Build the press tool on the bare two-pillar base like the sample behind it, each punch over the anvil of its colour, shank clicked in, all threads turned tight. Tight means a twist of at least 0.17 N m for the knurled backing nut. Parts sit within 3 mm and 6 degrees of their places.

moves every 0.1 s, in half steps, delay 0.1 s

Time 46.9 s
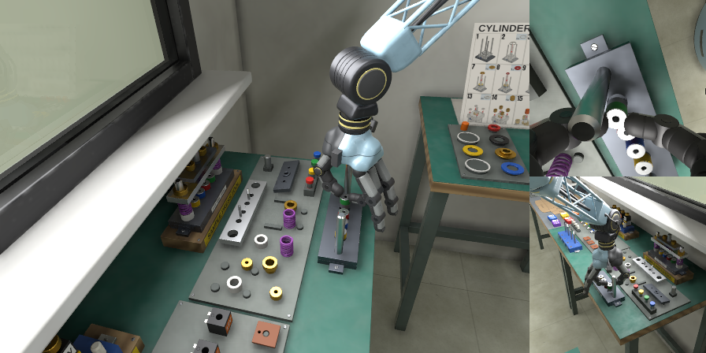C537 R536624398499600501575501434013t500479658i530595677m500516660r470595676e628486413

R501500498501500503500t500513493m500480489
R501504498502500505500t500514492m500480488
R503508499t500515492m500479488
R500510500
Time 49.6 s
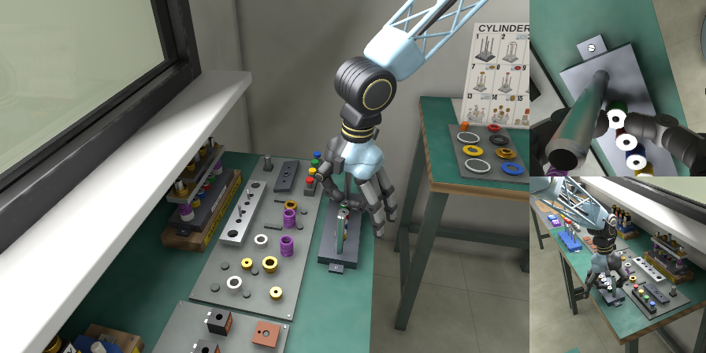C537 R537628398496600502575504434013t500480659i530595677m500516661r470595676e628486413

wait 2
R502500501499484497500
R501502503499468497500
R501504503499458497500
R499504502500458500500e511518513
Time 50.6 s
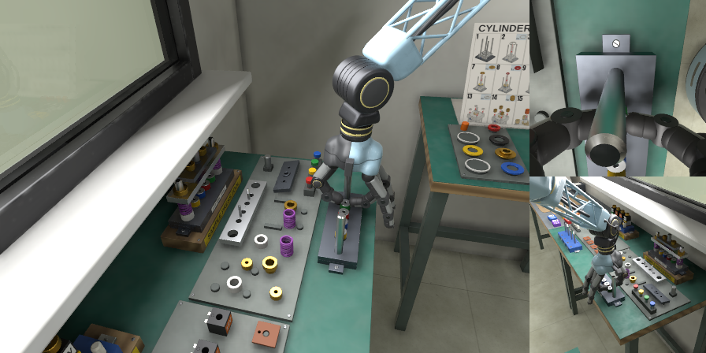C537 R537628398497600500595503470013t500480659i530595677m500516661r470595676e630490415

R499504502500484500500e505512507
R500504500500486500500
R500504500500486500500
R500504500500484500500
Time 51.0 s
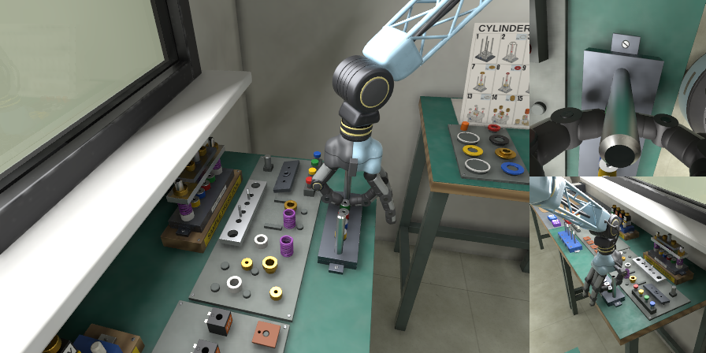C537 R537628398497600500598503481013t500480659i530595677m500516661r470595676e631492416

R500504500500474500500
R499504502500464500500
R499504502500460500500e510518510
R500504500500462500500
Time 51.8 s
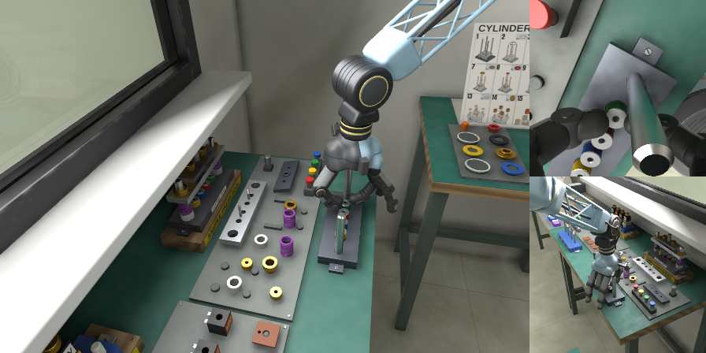C537 R537628398497600499599503516013t500480659i530595677m500516661r470595676e633495418

hold
R500500500
R500498500
R500496500
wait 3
R499500502499500502500
R497504501t500511493m500483490
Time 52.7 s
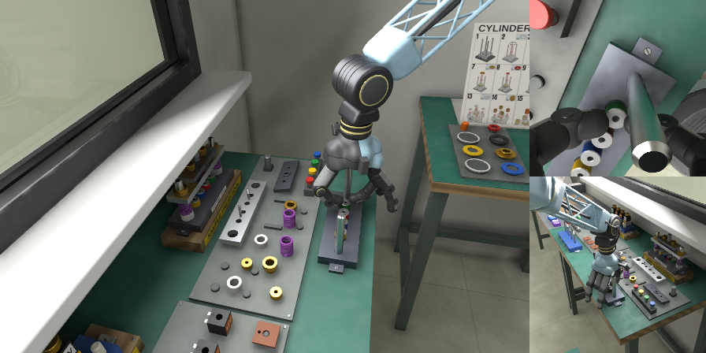C537 R537628398497600499599503515013t500480659i530595677m500516661r470595676e633495418

Rt500504498m500494497
Rt500499500m500500501
Rm500501500
Rt500498500
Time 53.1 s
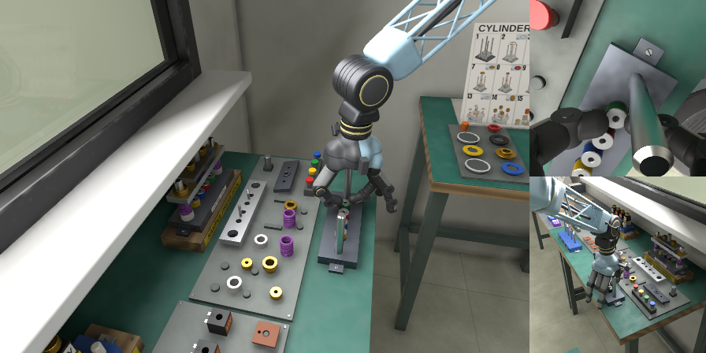C537 R537628398497600498599504515013t500479659i530595677m500516661r470595676e633495418

Rt500498500m500502500
R500500500t500496500m500504500
Rt500495500i500510495m500507500r500510495
Rt500497499i500517491m500505499r500519489
Rt500499499i500520487r500520488
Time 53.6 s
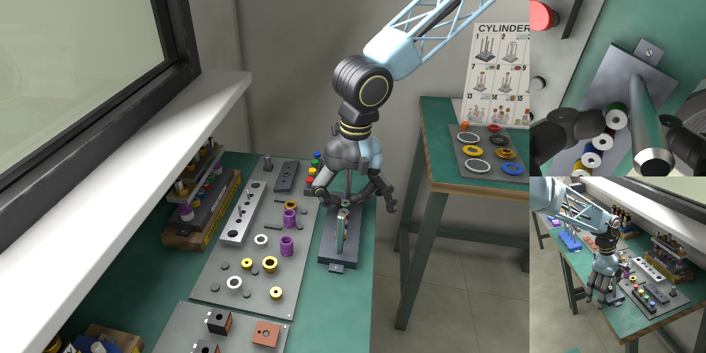C537 R537628399496600498599504515021t500476659i530597676m500520661r470597675e633495418

R500500500500504500500t500501499i500518487m500500499r500518488
R500500500500526500500i500513490m500499500r500512491
R501500498500552500500i500509493r500507494e491484491
R501500498500568500500r500504497
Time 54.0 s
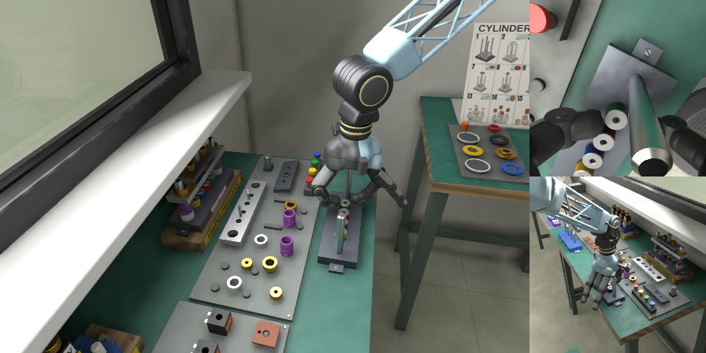C537 R537628399496600498600504509024t500475658i530620661m500523660r470620661e633494418

R501500498500566500500t500502500m500499500r500503498
R500498500500542500500t500505500i500501499m500495500
hold
R500500500500502500500t500504500m500495500
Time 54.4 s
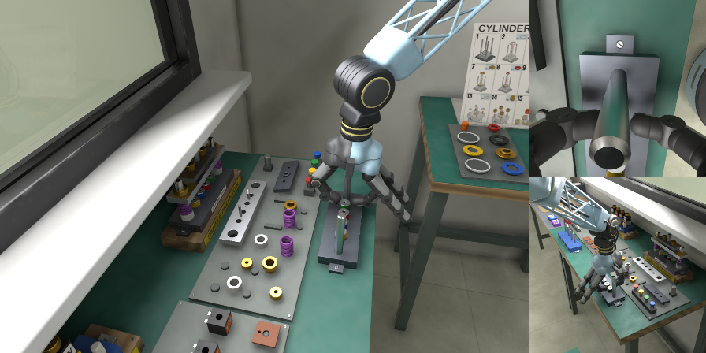C537 R537628398496600500595504468020t500477658i530624657m500521660r470625657e630490415

Rt500498500m500495500
Rt500501499m500496499
Rt500506496i500494505m500489494r500498502
Rt500512493i500493506m500483489r500494505
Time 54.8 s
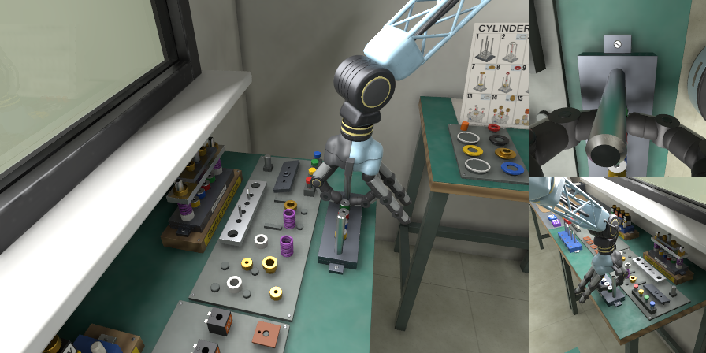C537 R537628398496600500594504467015t500478658i530624657m500517660r470624658e630490415

Rt500513493i500492506m500481488r500491508
Rt500514493i500492506m500479488r500491507
Rt500514492i500492506r500492506
Ri500492505r500494504
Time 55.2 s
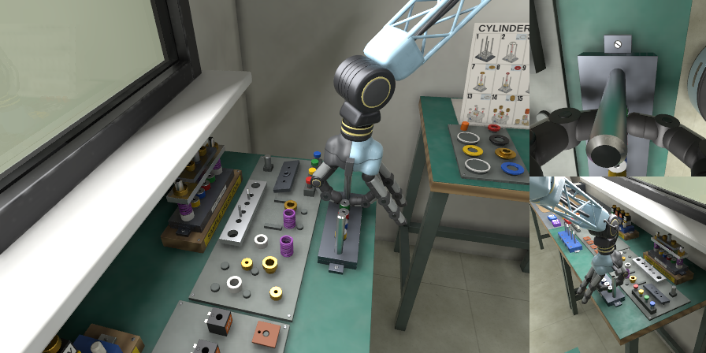C537 R537628398496600500594504467015t500479658i530615664m500517660r470615665e630490415

Ri500492505
Ri500492505
R500504500500494500500i500492505r500502498e503512506
R500506500500480500500i500492504
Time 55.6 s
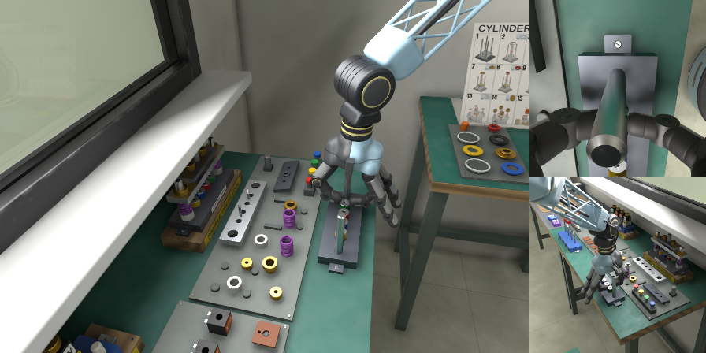C537 R537628398496600500594504467015t500479658i530606671m500517660r470605672e630490415

R500508500498470499500i500493503
R500508500501464498500
R500506500501464498500i500496502
R501506498500464500500
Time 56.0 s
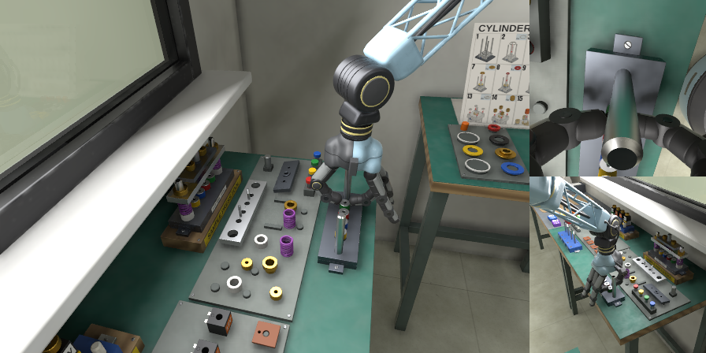C537 R537628398496600499599504484015t500479658i530597675m500517660r470602674e631492417

R502508501498464499500
R502508501500464500500e508522511
R502506501500472500500
hold
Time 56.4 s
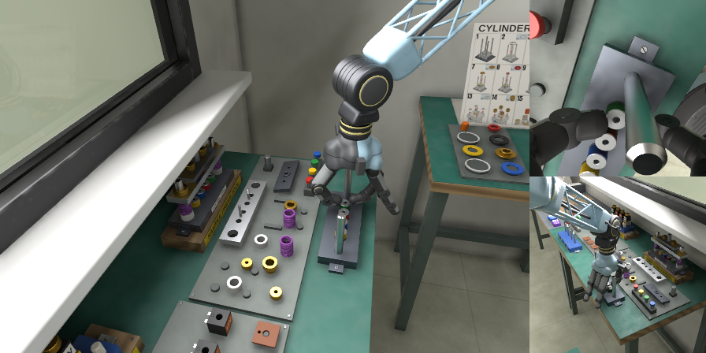C537 R537628399497600499600504509015t500479658i530594677m500517660r470602674e633494418

hold
hold
hold
R500504500501498498500
R500502500
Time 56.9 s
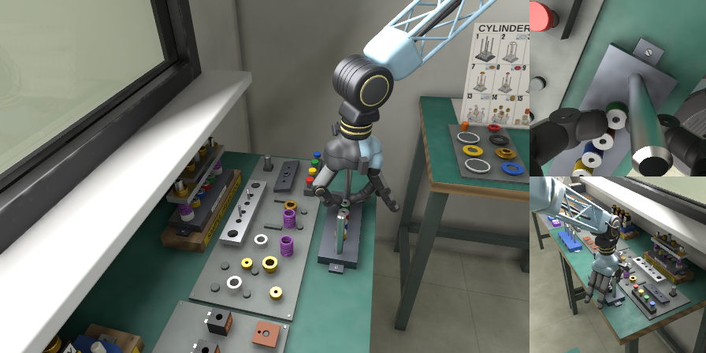C537 R537628399496600498599504515015t500479658i530594677m500517660r470602674e633495419

R500500500
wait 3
R501502498t500511495m500483491r500505497
Rt500504498m500494497r500502499
Rt500499500m500500501r500501500
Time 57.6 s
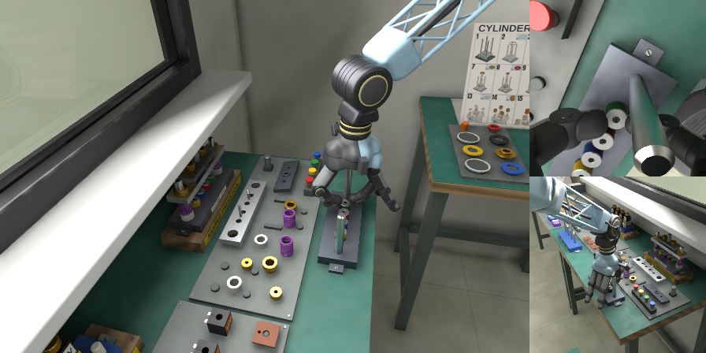C537 R537628399497600499599503515015t500479658i530594677m500517660r470602674e633495418

Rm500501500
Rt500499500r500499500
Rt500498500m500502500r500498501
Rt500497500i500506497m500505500r500504498
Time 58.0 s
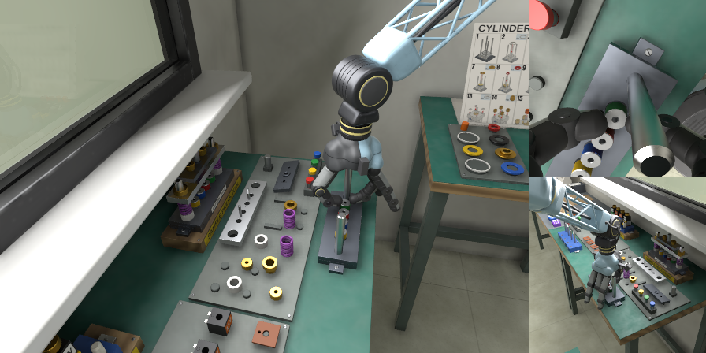C537 R537628398497600499599503515016t500478658i530594677m500517661r470602674e633495418

Rt500497500m500505500
Ri500516491r500512492
Ri500519488m500501500
R500500500499504502500t500501500i500519488r500513490
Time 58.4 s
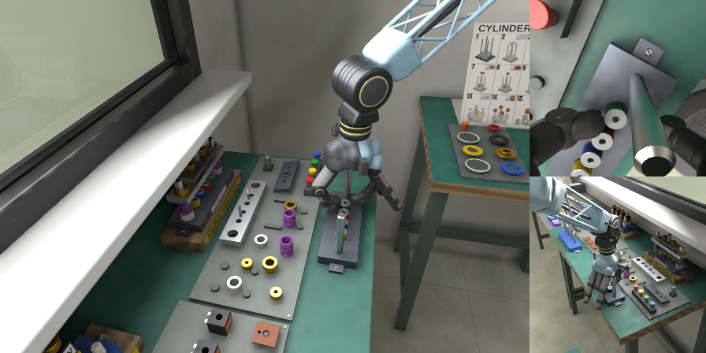C537 R537629398497600499599503516024t500475658i530602673m500522661r470608670e633495418

R500500500499524502500i500514490
R502500501500546500500t500501500i500508494r500506495
R501500498500560500500i500503497r500505496e488484489
R501500498500558500500t500502500i500502498m500498500r500508493
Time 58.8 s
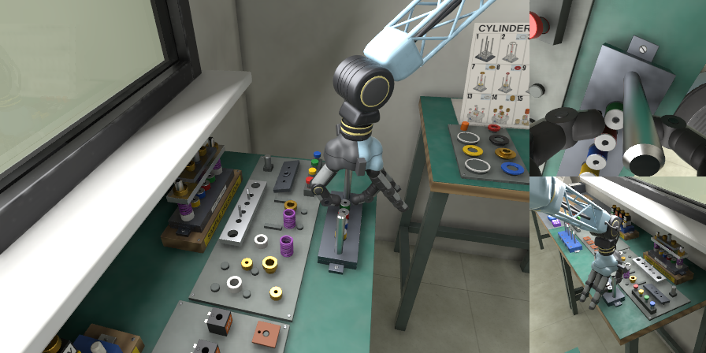C537 R537628398496600499600504500023t500476658i530622659m500522661r470617664e632493418

R500500500500538500500t500505500i500502498m500494500
hold
R500500500t500504500m500494499
Rt500498500m500494500
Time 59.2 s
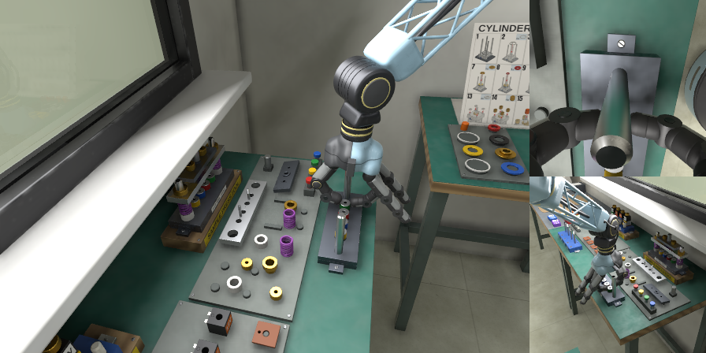C537 R537628398496600500596504472016t500479658i530624657m500518661r470623659e631491416

Rt500501498i500499501m500495497r500501499
Rt500507495i500494505m500489493r500498502
Rt500513493i500493506m500483489r500494505
Rt500513492i500492506m500481488r500491507
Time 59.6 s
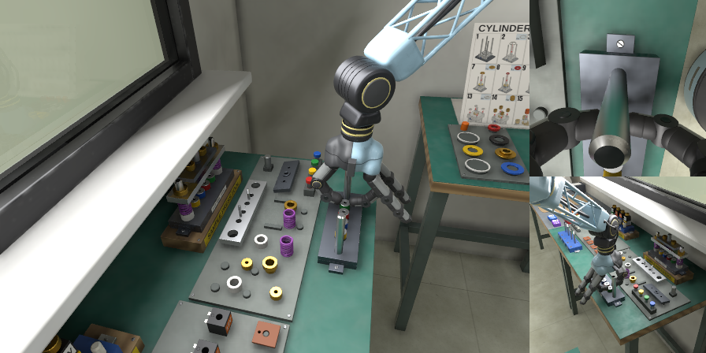C537 R537629398496600500596504473014t500478658i530623658m500516660r470622659e631491416

Rt500514492i500492506m500479488r500491507
Ri500492506r500494504
Ri500492505r500498502
Rt500514492i500492505
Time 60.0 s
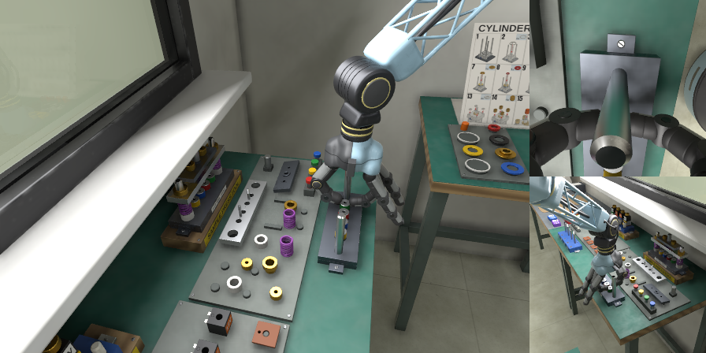C537 R537628398496600500596504473014t500479658i530613666m500516660r470609670e631491416

Ri500492505r500501499
R500502500498492499500i500492505r500499501
R500504500498478499500i500492505r500496502
R500504500500466500500
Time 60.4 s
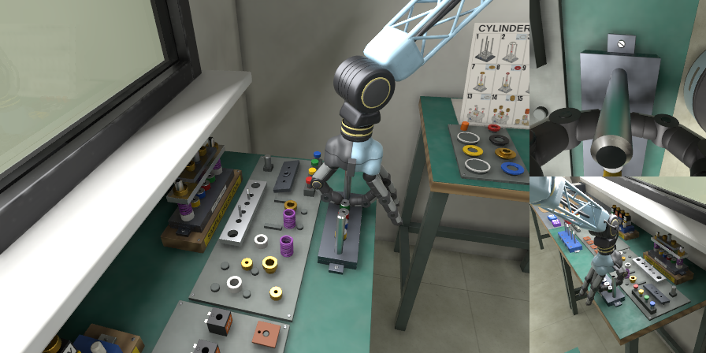C537 R537628398496600500597503475014t500479658i530603672m500516660r470608670e631491416

R499504502500460500500
R499504502500458500500i500499500r500496502
R500504500500458500500r500495502e506522510
R500504500500466500500
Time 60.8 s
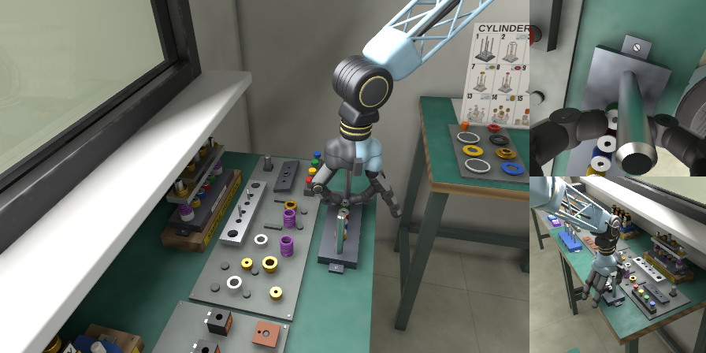C537 R537629399497600499600503500013t500479658i530598676m500516660r470603672e632494417

R500504500500480500500i500498501r500495502
R500500500500504500500i500497501r500495502
hold
hold
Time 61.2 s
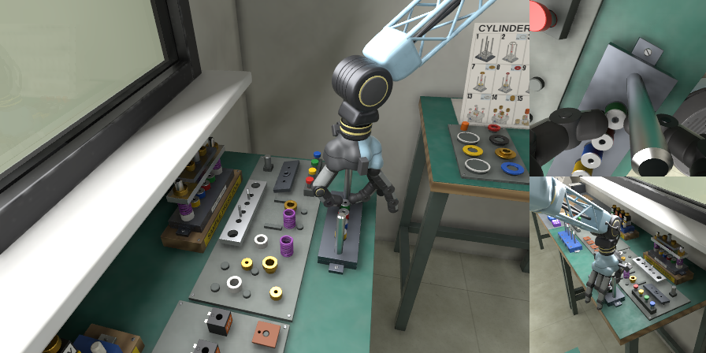C537 R537628399497600498599503512013t500479658i530596676m500516660r470597675e633495418

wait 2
Rt500511494m500485492
R500496500t500504498m500494497
R500492500503500499500t500499500m500500501
R498486499m500501500
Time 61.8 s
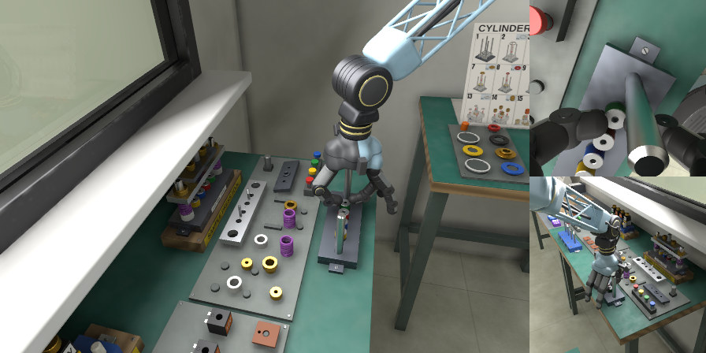C537 R537628399497600498599503510013t500479659i530595676m500515660r470595676e633495418

R498478499501500498500t500499500m500502500
R500474500501500498500t500498500i500506497m500504500r500506497
R500480500t500496500i500516491m500506500r500517491
Rt500497500i500520488r500520489
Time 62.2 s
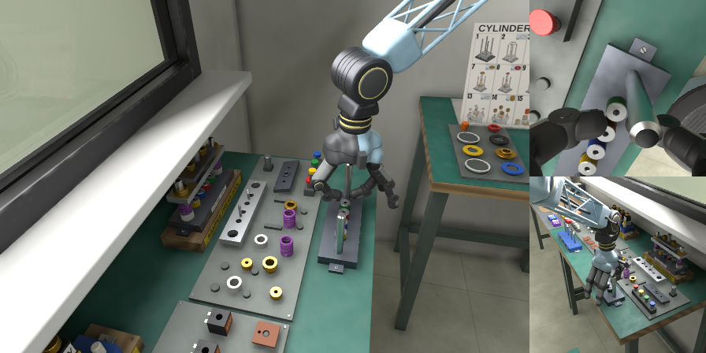C537 R537624399498600500599502510017t500478658i530598675m500518661r470598675e633492417

Ri500519487r500519488
Ri500515490r500513490
Ri500508494r500508493
Rt500498502m500503502r500504496
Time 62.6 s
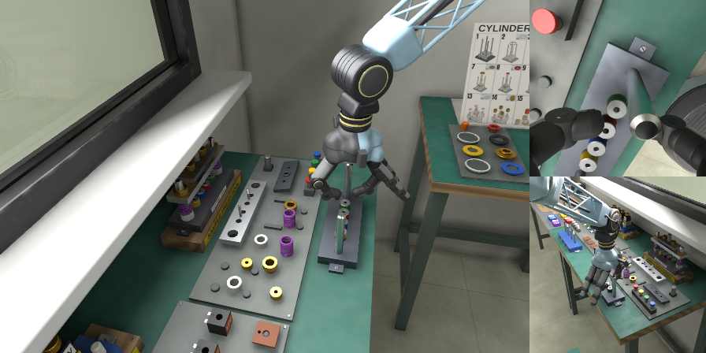C537 R537623398498600500599502510023t500475658i530621660m500522661r470620661e633491417

Rt500484514i500501499m500517513
Rt500459521i500502498m500542520
Rt500443516i500503498m500555515
Rt500453505m500548503
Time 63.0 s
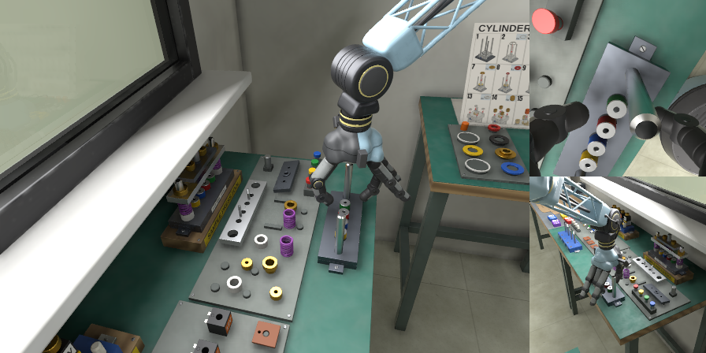C537 R537624398498600500599502510079t500450677i530623658m500552679r470619662e633491417

Rt500469497m500528497
Rt500485496
hold
hold
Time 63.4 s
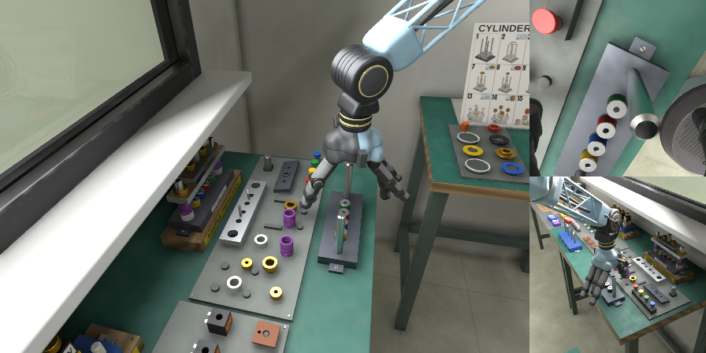C537 R537624398498600500599502510152t500409677i530625657m500590678r470619662e633491417

R496494498500506500500t500502499m500497500r500506495
R491488495500512500500t500506500m500493500
R486482492500518500500t500509500m500490500
R482478490500522500500t500510499m500490499e487490491
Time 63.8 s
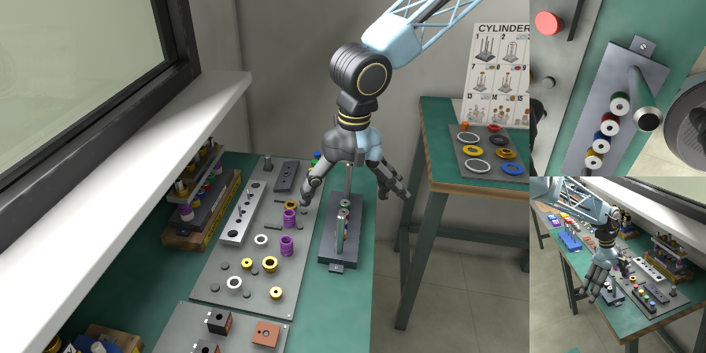C537 R535622398498600500600502505148t500413677i530625657m500584679r470623659e632490416

R477474488501528498500t500509499m500490499e483490489
R474470486499534497500t500508500m500490500e479484484
R468468483498538499500t500507500m500490500e473480478
R468468483500540500500t500506500m500490500e472478476
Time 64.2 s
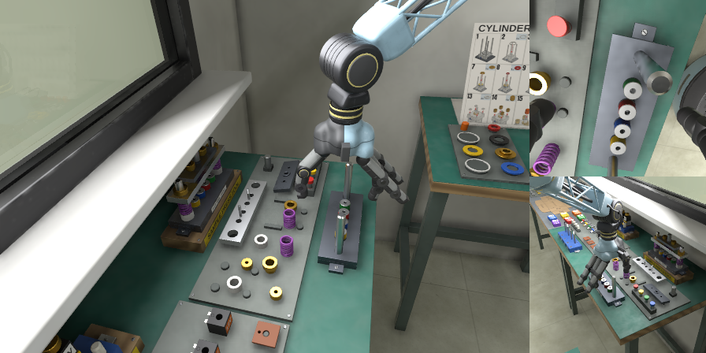C537 R531617395499600500599501484124t500424676i530625657m500571678r470624658e629487414

R466470479500542500500t500507499m500489500e469480474
R461470479501546498500t500507499m500489500e467482473
R457470479499548497500t500508499m500489500e463482471
R456474476498550499500t500508500m500489500e462484470
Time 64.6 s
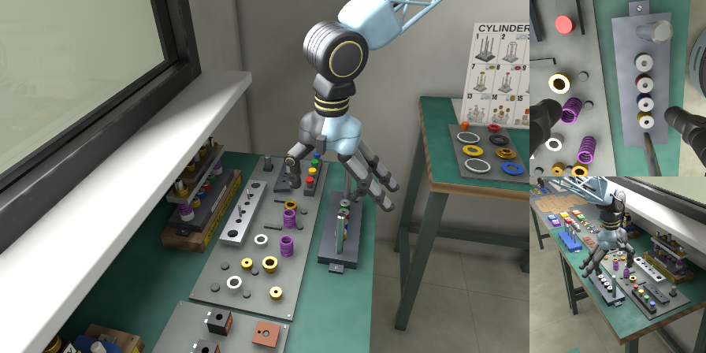C537 R524610392500600500589500455102t500432676i530625657m500557678r470624658e623483409

R457480474498550499500t500509500m500489500e462488470
R457486474500552500500t500509500m500488500e461494472
R457494474500550500500t500510500m500488500
R454498475500550500500t500509500m500488500
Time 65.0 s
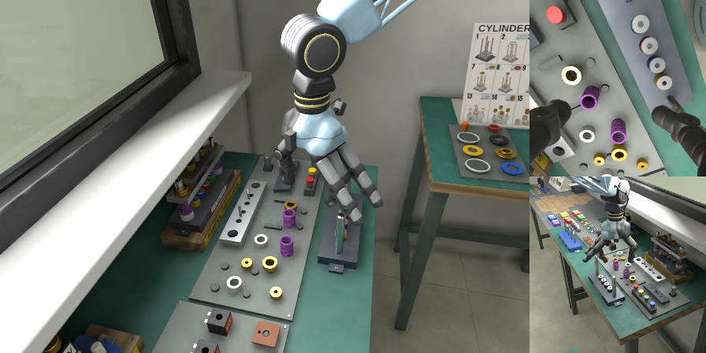C537 R515607387500600500567499426079t500441676i530625657m500544678r470624658e615481403

R454506475498550499500t500509500m500489500
R453512477498548499500t500510500m500490500
R454520480498546499500t500511500m500495500
R454526484500542500500t500512500m500496500
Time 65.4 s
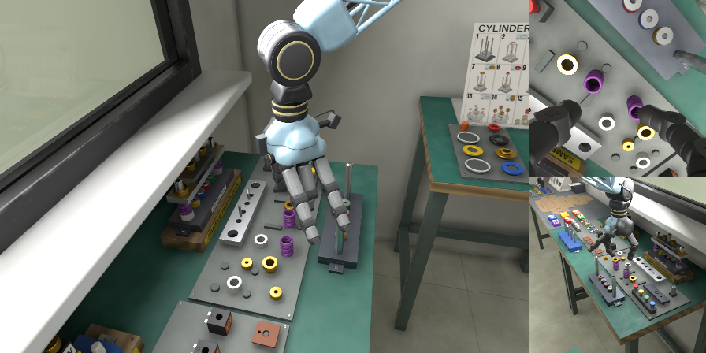C537 R505608382501600498538498408055t500452676i530625657m500531678r470624658e606482397

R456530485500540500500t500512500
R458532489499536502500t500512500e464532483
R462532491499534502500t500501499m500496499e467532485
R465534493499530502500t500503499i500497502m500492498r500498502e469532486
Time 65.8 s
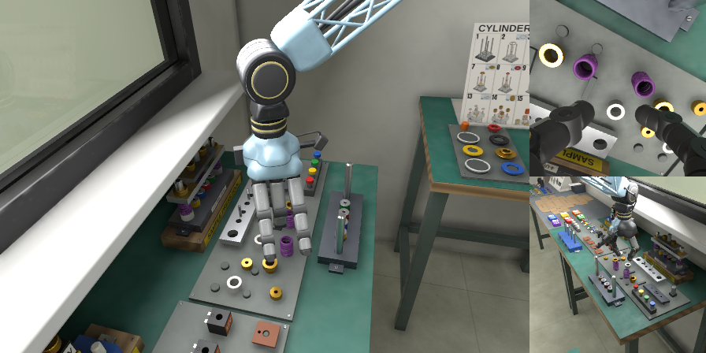C537 R496614379501600497511497401039t500465676i530625657m500528678r470624658e597487392

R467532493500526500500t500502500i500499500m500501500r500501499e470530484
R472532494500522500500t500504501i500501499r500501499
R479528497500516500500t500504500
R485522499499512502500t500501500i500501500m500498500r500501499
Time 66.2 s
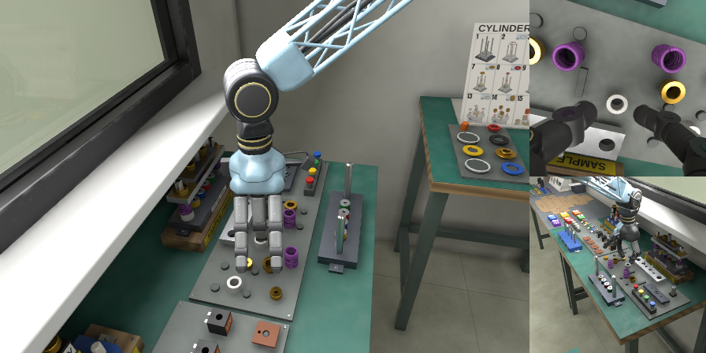C537 R490621378501600497493497400036t500467676i530624657m500527678r470623658e591494389

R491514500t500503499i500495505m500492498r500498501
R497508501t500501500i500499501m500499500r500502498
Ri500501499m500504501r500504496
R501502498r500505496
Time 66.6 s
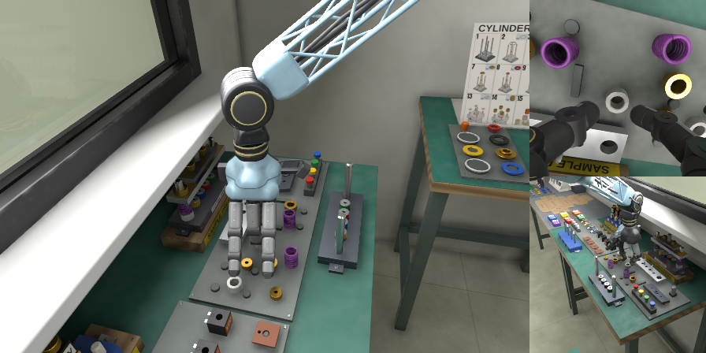C537 R489624378500600496490496401031t500469675i530622659m500524677r470620661e589497388

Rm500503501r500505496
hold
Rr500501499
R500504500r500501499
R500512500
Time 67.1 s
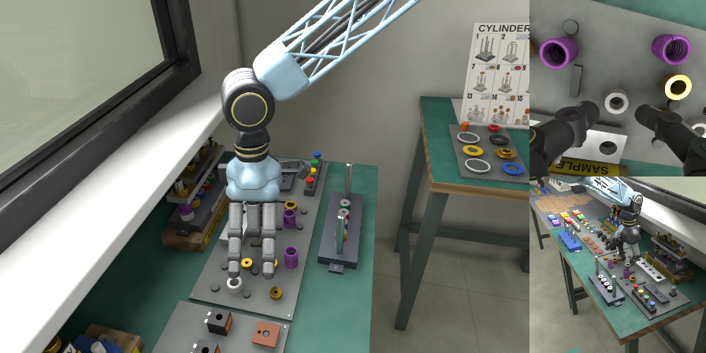C537 R489624378500600496490496401036t500469676i530623659m500528678r470623658e589497388

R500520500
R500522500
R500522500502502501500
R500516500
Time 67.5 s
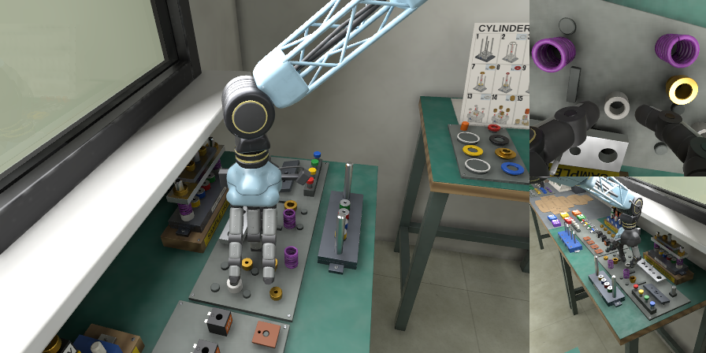C537 R489628378500600496490496401036t500469676i530623659m500528678r470623658e588499388

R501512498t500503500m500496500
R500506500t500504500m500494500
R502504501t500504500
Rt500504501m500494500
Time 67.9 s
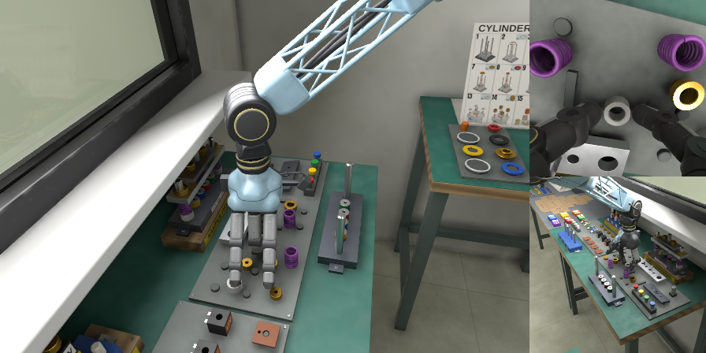C537 R489630378499600497489497401029t500472676i530623659m500524678r470623658e587500387

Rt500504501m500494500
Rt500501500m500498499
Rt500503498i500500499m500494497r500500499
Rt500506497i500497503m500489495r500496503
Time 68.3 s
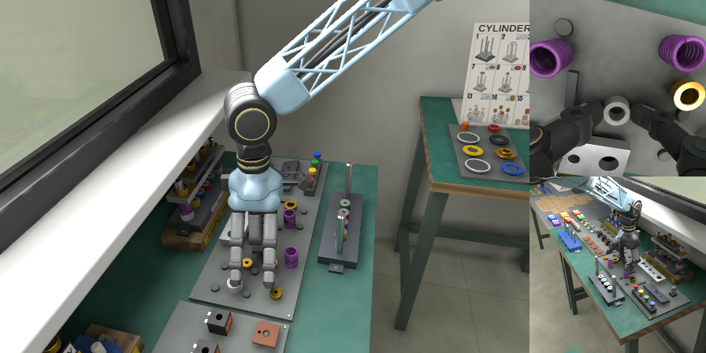C537 R489630378499600497489497401025t500474676i530623659m500522679r470623659e587500387

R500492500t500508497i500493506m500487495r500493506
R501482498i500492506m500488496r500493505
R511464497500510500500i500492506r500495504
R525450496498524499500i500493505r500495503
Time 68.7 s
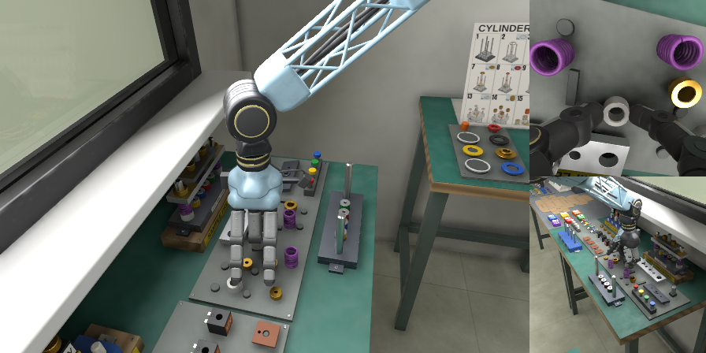C537 R489628378499600497489497401023t500474675i530614666m500521677r470613667e587499387

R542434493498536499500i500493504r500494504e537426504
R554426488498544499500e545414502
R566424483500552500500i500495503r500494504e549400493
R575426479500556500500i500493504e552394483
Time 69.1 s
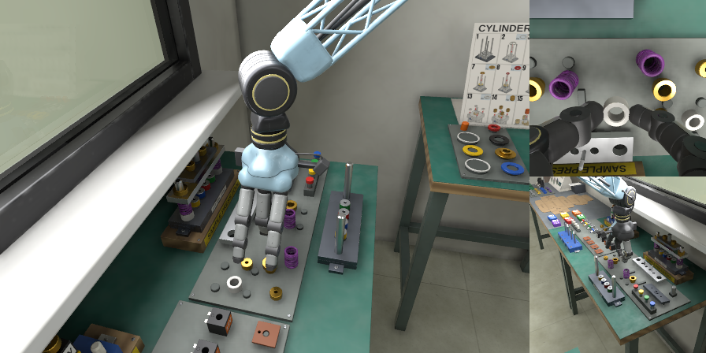C537 R498615376498600497463496407023t500474675i530606671m500521677r470607671e594485388

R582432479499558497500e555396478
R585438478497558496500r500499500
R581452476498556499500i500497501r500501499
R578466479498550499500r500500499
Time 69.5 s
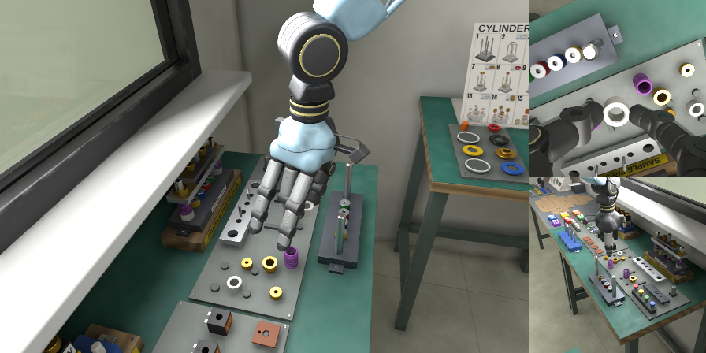C537 R514602371497600498430496429023t500474675i530600674m500521677r470603673e605464383

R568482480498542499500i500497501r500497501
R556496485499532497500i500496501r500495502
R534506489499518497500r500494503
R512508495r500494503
